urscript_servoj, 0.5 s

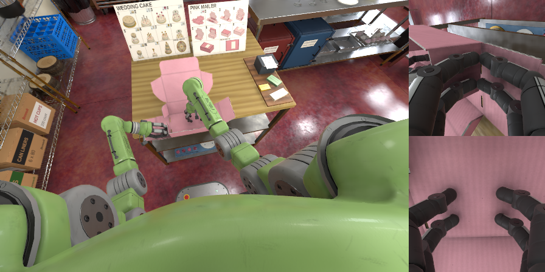R joints -17 13 35 50 42 -121 -31, 552 -47 788, 1 1 -100, 0 100 1, 45, tips 18 -31 147, 18 31 147, -18 31 146, -18 -32 146. L joints 18 -12 55 44 91 -124 -65, 480 137 803, 5 -76 -65, 7 65 -76, 0, tips 18 10 145, 18 -5 146, -18 -6 145, -18 7 145. Torso joints 693. Base. Camera 89 -9 1517, 41 -8 -91, -19 -98 0
servoj([-0.3036, 0.2234, 0.6164, 0.8772, 0.7298, -2.1122, -0.5433]) # right
rq_move(163) # right
set_thumb([0.018, -0.031, 0.147]) # right
set_index([0.018, 0.031, 0.147]) # right
set_middle([-0.018, 0.031, 0.146]) # right
set_ring([-0.018, -0.032, 0.146]) # right
servoj([0.3212, -0.2111, 0.9637, 0.7717, 1.5925, -2.1568, -1.1334]) # left
rq_move(255) # left
set_thumb([0.018, 0.010, 0.145]) # left
set_index([0.018, -0.005, 0.146]) # left
set_middle([-0.018, -0.006, 0.145]) # left
set_ring([-0.018, 0.007, 0.145]) # left
set_torso([0.693])
set_base([0.000, 0.000, 0.0000])

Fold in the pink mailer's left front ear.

servoj([-0.3053, 0.2292, 0.5883, 0.8687, 0.7065, -2.0803, -0.5596]) # right
rq_move(160) # right
set_index([0.018, 0.031, 0.148]) # right
set_middle([-0.018, 0.032, 0.147]) # right
set_ring([-0.018, -0.029, 0.147]) # right
servoj([0.2860, -0.1114, 0.9294, 0.6611, 1.6495, -2.1676, -1.0567]) # left
set_index([0.018, -0.004, 0.145]) # left
set_ring([-0.018, 0.006, 0.145]) # left
set_torso([0.692])
set_base([0.000, 0.000, 0.0001])
